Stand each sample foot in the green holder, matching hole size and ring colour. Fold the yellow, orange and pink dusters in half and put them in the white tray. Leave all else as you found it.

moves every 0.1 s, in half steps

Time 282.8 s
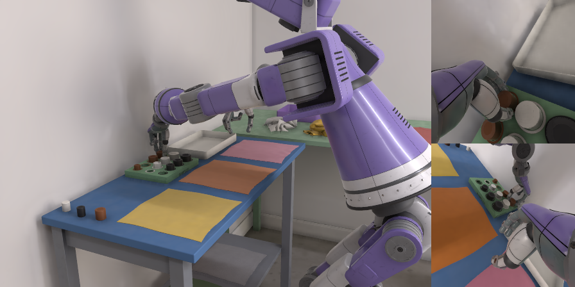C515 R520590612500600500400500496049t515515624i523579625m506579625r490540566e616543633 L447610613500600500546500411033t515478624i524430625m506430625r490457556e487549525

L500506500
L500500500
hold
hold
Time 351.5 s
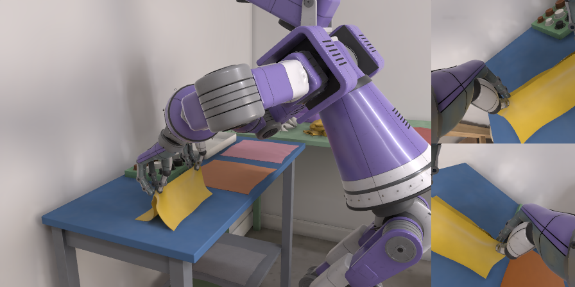C515 R481596534500600500409500541001t516538623i521553626m504555625r488549622e539577584 L460596492500600500587500451000t515457623i522446626m504443624r488449622e503527411

R491474524e490476522 L491476524
R491476524e486464532 L491476524
R491478524e487460533 L492476521
R493478520e490466527 L492478521
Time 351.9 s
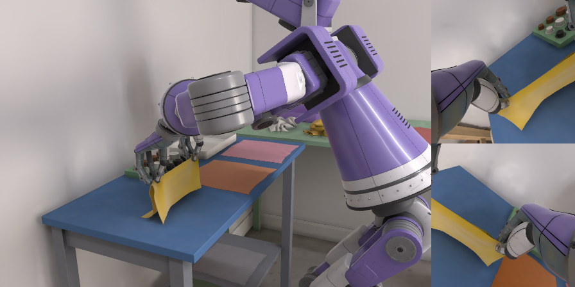C515 R479591539500600501409500541001t516538623i521553626m504555625r488549622e537570590 L458591497500600500587500451000t515457623i522446626m504443624r488449622e500529413

R493480520e493474523 L493482520
R494482517e493476520 L494484517
R493484516e495476519 L495484515
R494486513e496478516 L494486513
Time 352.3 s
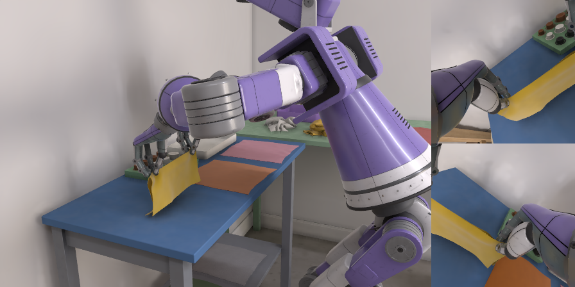C515 R478588543500600500409500541001t516538623i521553626m504555625r488549622e535565595 L456588501500600500587500451000t515457623i522446626m504443624r488449622e497531415

R497490511e497482514 L495490510
Re498488508
R499498503
hold
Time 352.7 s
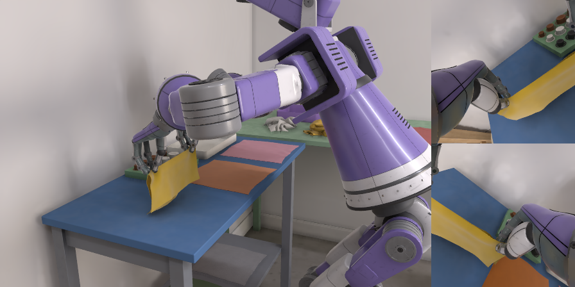C515 R477587544500600500409500541001t516538623i521553626m504555625r488549622e535562597 L456587502500600500587500451000t515457623i522446626m504443624r488449622e496531416

hold
L500500500
hold
hold
